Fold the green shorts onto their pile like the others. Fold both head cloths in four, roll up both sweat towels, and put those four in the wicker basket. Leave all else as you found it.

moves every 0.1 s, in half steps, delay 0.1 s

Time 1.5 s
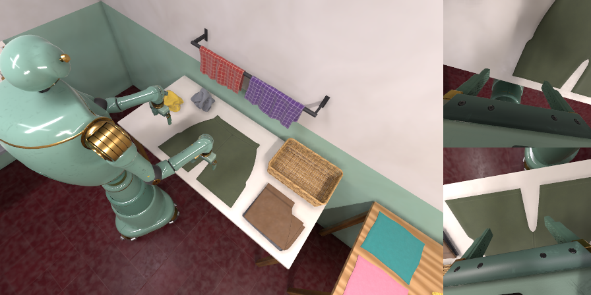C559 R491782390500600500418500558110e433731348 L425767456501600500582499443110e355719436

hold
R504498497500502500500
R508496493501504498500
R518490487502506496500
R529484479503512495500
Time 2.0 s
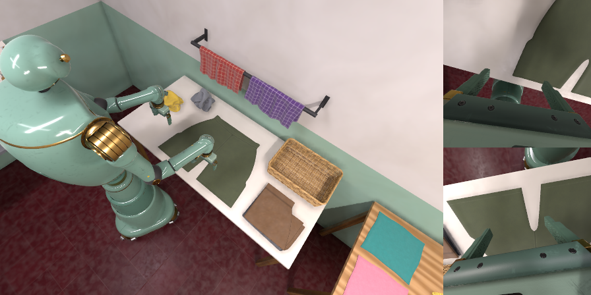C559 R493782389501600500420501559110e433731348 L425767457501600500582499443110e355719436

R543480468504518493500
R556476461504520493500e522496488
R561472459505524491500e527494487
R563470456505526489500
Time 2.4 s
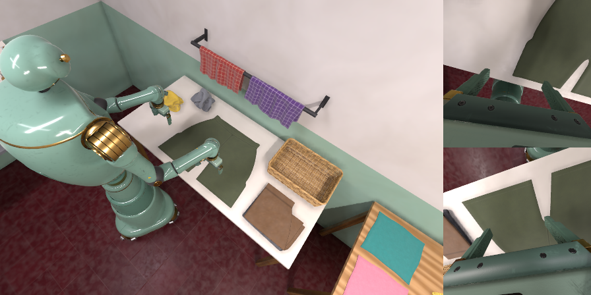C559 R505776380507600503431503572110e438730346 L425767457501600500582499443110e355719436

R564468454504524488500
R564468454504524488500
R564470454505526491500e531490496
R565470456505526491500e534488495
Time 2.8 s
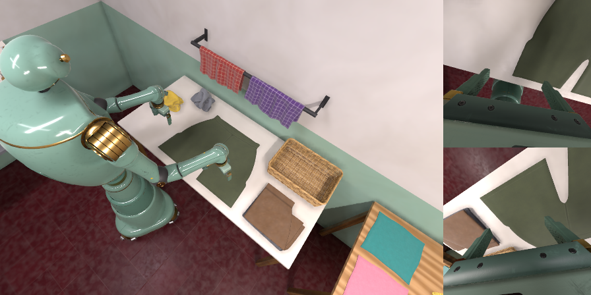C559 R519770370516599504446505584110e444728346 L425767457501600500582499443110e355719436

R566470455504526488500e531486500
R564468454504524488500e530486502
R562468453504524488500e532484503
R564468454505526489500e535482502
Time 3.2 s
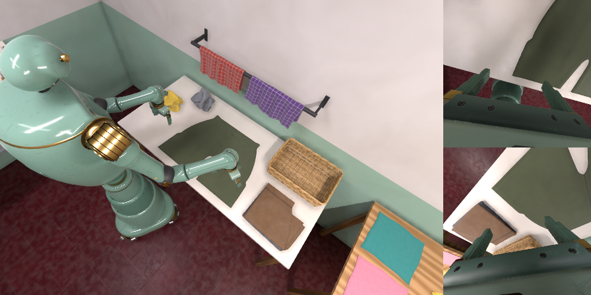C559 R532764361523597504462506592110e449725345 L425767456501600500582499443110e355719436

R564468454505526489500e537480516
R565468452504526488500e537478528
R564470454504524488500
R562468453504524488500
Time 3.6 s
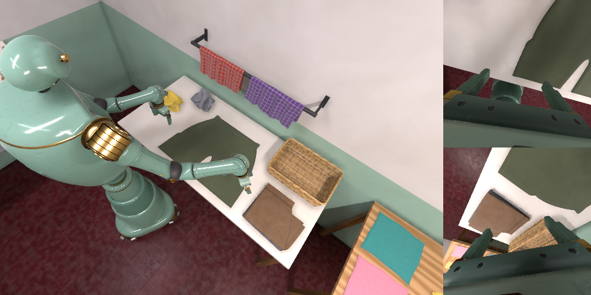C559 R547757351532595502481504598110e458721349 L425767456501600500582499443110e355719436

R562468453503526490500
R562468453503526490500
R554472460503522490500
R543476468503516490500e531470509
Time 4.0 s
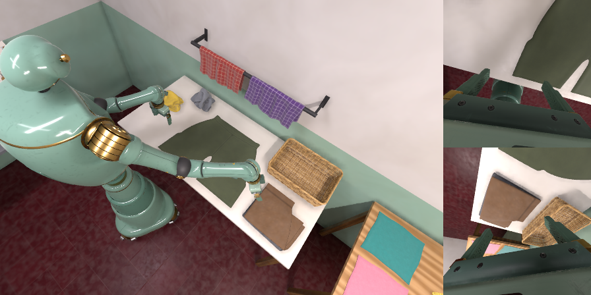C559 R562750340539592498502501600110e470711350 L425767456501600500582499443110e355719436

R532482476501512494500
R521488486500508496500
R510494494501504498500
R502496496501502498500
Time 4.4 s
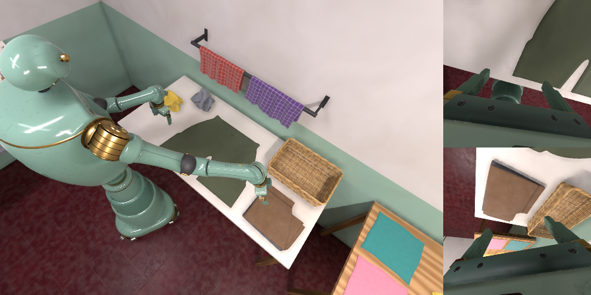C559 R567747336542591497509500600110e474707351 L425767456501600500582499443110e355719436

L498498499
hold
hold
R500500500
hold
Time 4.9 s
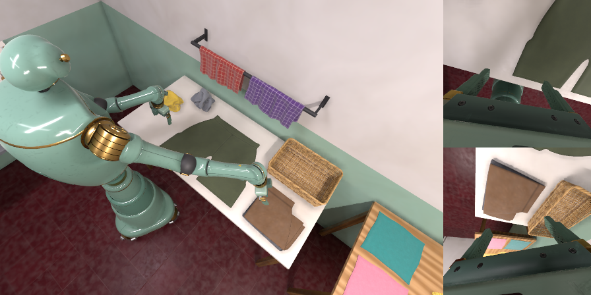C559 R567747336542591497509500600110e473708351 L425767456501600500582499443110e355719436

Le496498512
hold
Le496498512
hold
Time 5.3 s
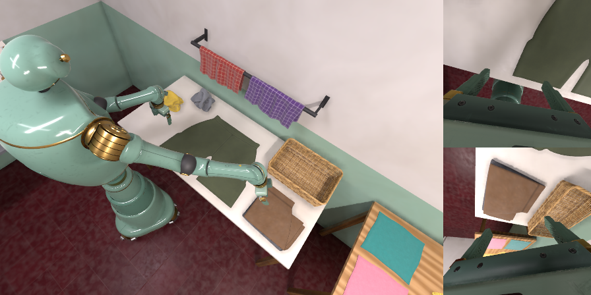C559 R567747336542591497509500600110e473708351 L425767456501600500582499443110e354719438

hold
hold
B501501497
B503502488
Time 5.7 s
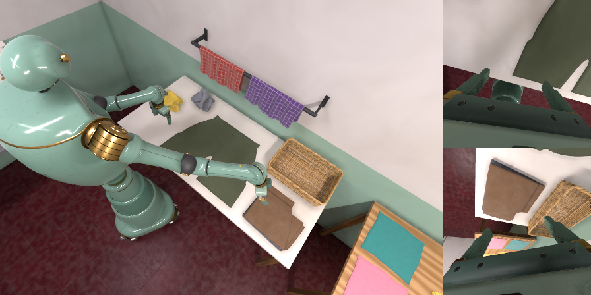C559 R567747336542591497509500600110e473708351 L425767456501600500582499442110e354719439

B506504476
B508505465
B511507455
B514509445
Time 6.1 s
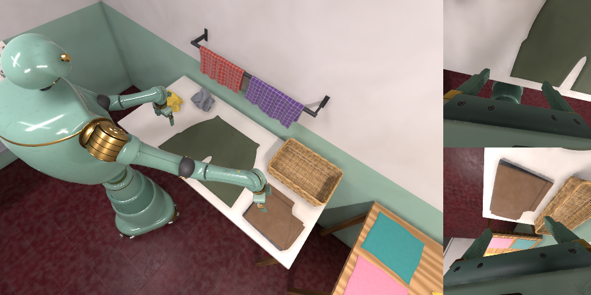C559 R563747322542591493517500598110e471708344 L432767454501600500577499436110e361719443

B516510437
B517510431
B518511427
B519511425
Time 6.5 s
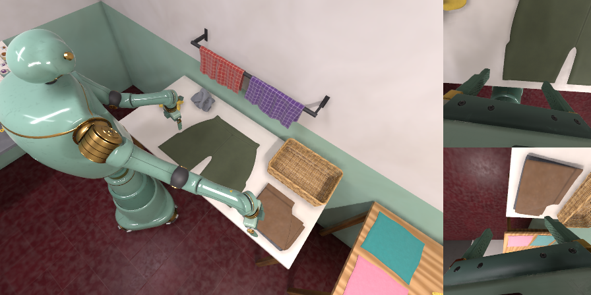C559 R552747296540591486534500594110e466708335 L445767449501600500564499424110e372719449

B519511424
B519511425
B518511429
B516510435
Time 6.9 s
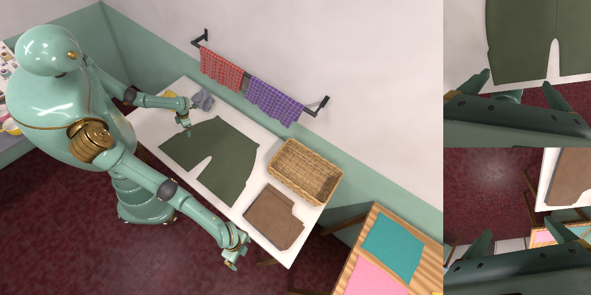C559 R530747264536591477555500584110e455708322 L462767437500600500545499411110e391719455

B514509442
B512508450
B510507460
B507505471
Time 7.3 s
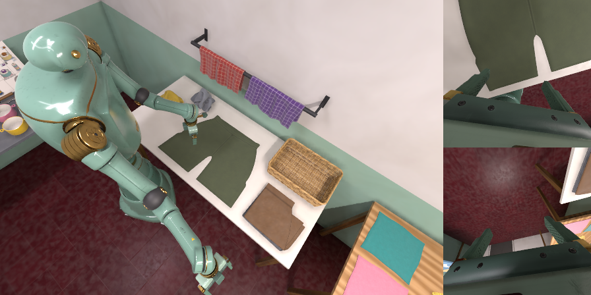C559 R507747242531591471570500571110e443708313 L473767425500600500527499404110e408719456

B504503483
hold
hold
hold
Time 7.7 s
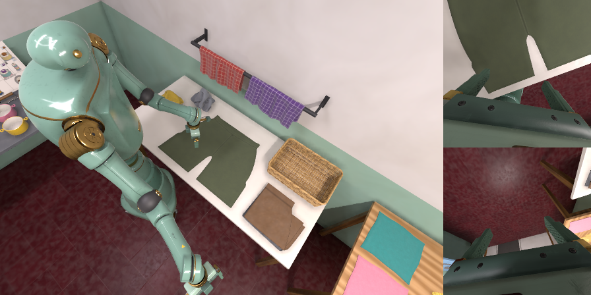C559 R501747238529591469573500568110e441708311 L476767422500600500522499403110e411719456

hold
L500498500
R500498500e501506498 Le501508498
R498496499e501516498 Le500518496
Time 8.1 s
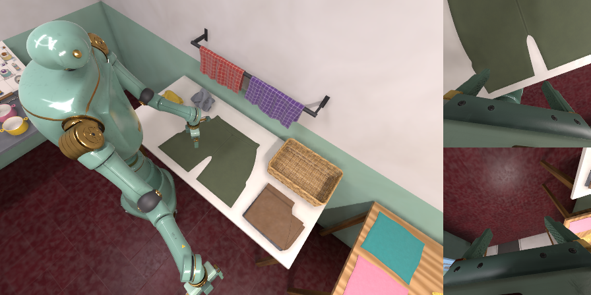C559 R501747238529591469573500568110e442708311 L476767422500600499523499403110e411719456

Re502524496 Le501526494
Re503526495 Le500530491
R500500500e503526495 Le501530489
Re503522495 Le503526490
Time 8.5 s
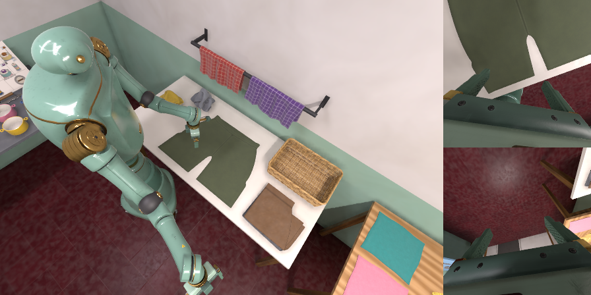C559 R501747238529591469573500568110e442714310 L475767422501600499523499403110e411726454

R500500500 L500500500
hold
hold
hold
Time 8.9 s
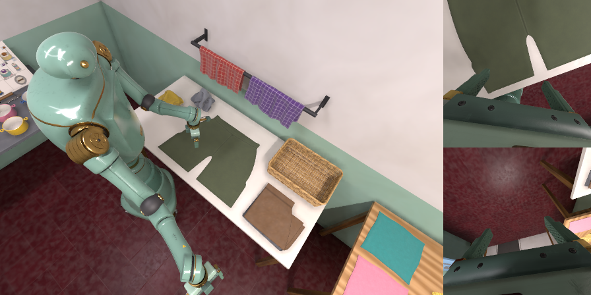C559 R501747238529591469573500568110e442715310 L476766422500600499523499403110e411727454

hold
L501498507
L505494516501498498500
L511490528502494496500
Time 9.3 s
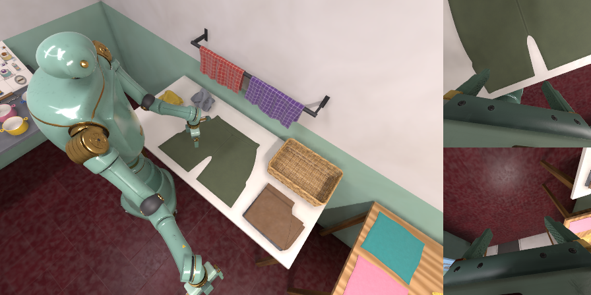C559 R501747238529591469573500568110e442715310 L476766423501600500523499403110e411727454

L515486541503490495500
L519480555504488493500
L525476566504488493500
L526476572505486491500
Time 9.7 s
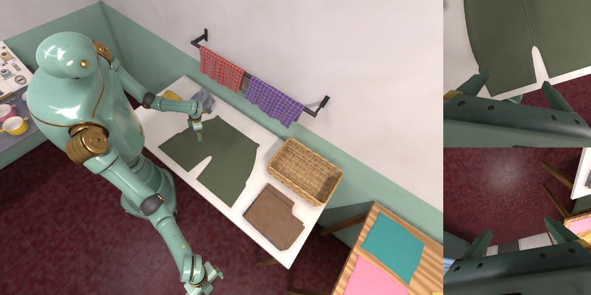C559 R501747238529591469573500568110e442715310 L481762436505600502531500405110e412727459

L527474574505486491500
L527474574506486492500
L527474574506486492500
L527474574505484491500
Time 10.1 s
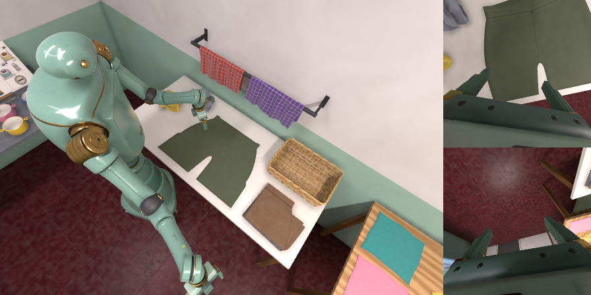C559 R501747238529591469573500568110e442715310 L487757452511599507542502409110e414726466

L527474574505484491500
L527474574505486491500
L527472574505486491500e515486541
L526474573506486492500e514484543
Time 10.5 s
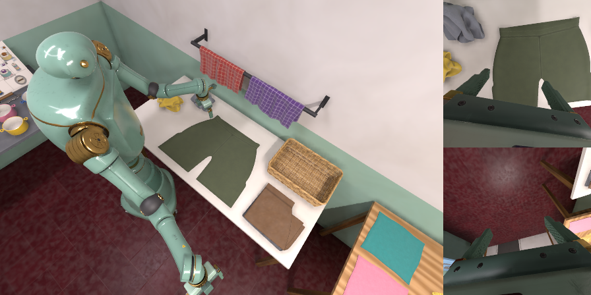C559 R501747238529591469573500568110e442715310 L492752467516598511551501414110e416723472

L526474573506486492500
L526472573505486491500
L525474571505486491500
L521480560504488493500
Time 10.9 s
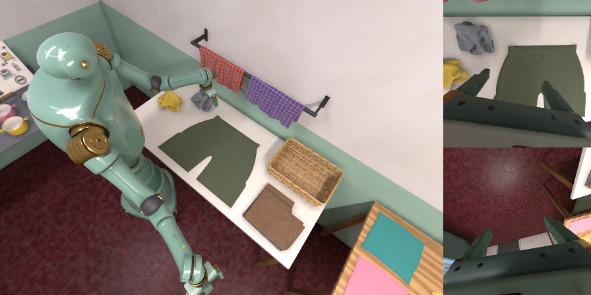C559 R501747238529591469573500568110e442716310 L498746483521596517560501420110e419719481

L517482547504490493500
L510488530503494495500
L506492519
L502496510501498498500
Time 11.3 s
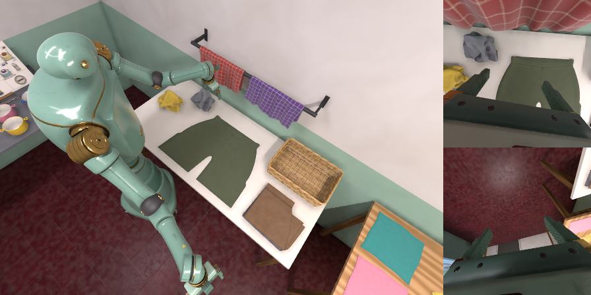C559 R501747238529591469573500568110e442716310 L502743492523595520565500424110e421715486

hold
hold
hold
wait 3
R500498500496496503500
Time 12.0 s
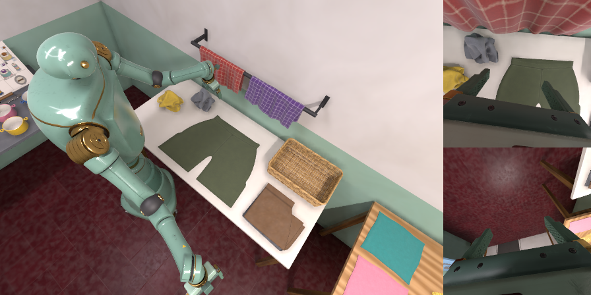C559 R501747238529591469573500568110e442716310 L502742493524595520566500424110e421715486

R501498498493492505500
R501498498492488507500
R502496496488484510500
R503496495485480512500
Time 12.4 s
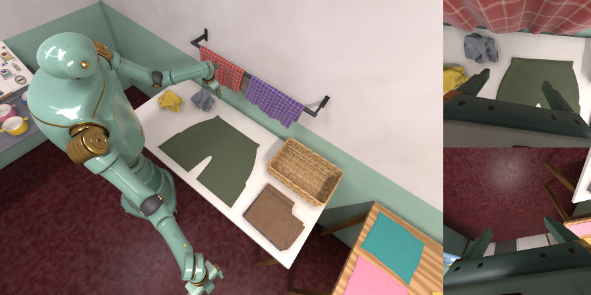C559 R501747237527590466566509574110e442716310 L502742493524595520565500424110e421715486

R504496496481476515500
R507494495479472519500
R509492496477470524500e504498502
R509492496473466527500e503500504
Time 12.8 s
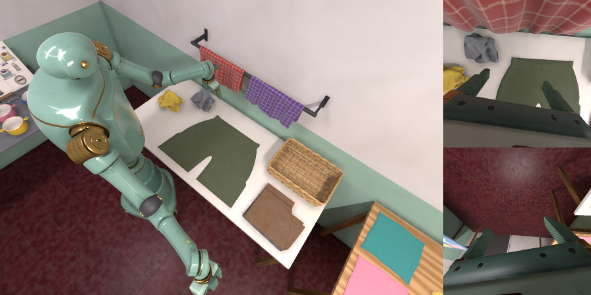C559 R503746236523588458550527582110e441716309 L502742493524595520565500424110e421715486

R512492495470460528500e499502502
R513490493468456533500e498502499
R513488496466454537500e498504499
R517486497463452542500
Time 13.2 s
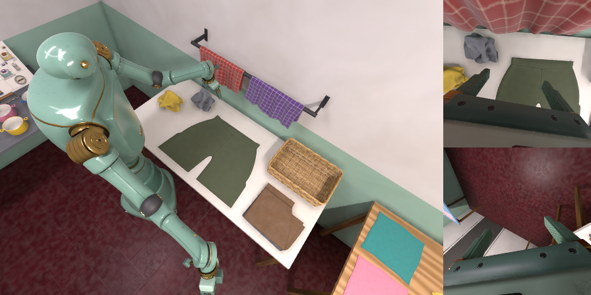C559 R506744235517581444513554583110e442716310 L502742493524595520565500424110e421715486

R523486498461448545500
R524484501460446552500
R527484505459444555500
R532482507454442560500
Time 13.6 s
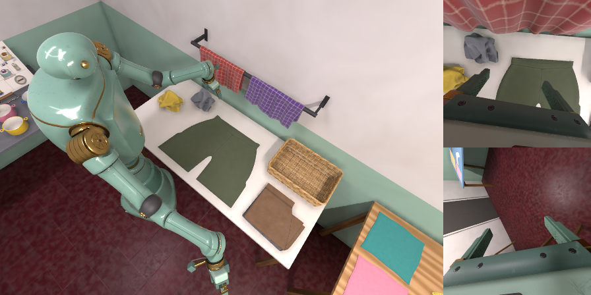C559 R512741235515566426451570552110e440716309 L502742493524595520565500424110e421716486

R536484514451442565500
R539486520449440570500
R543488526447440574500 L500500500
R545492532444440579500
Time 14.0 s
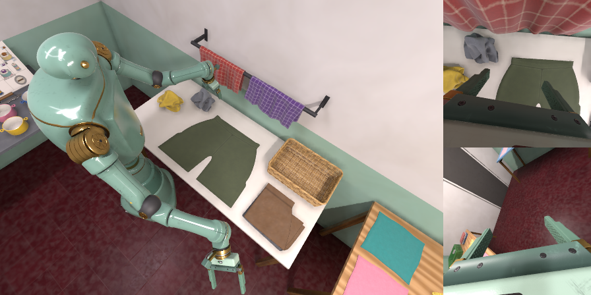C559 R520738239521546414411546503110e440717308 L502742493524595520565500424110e421716486

R547494540437440585500
R549496545431440588500
R549494549421444594500
R547486549404446597500
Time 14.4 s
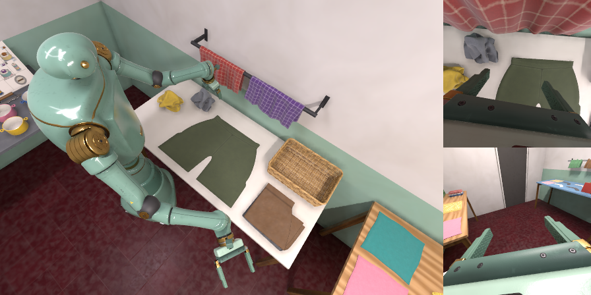C559 R532737249542517411421458455110e438718308 L502743493524595520565500424110e421715486

R543466540387452595500e483490467
R533440523370462589500e481476448
R523416507361470571500e479462435
R513404502364474552500e478450428
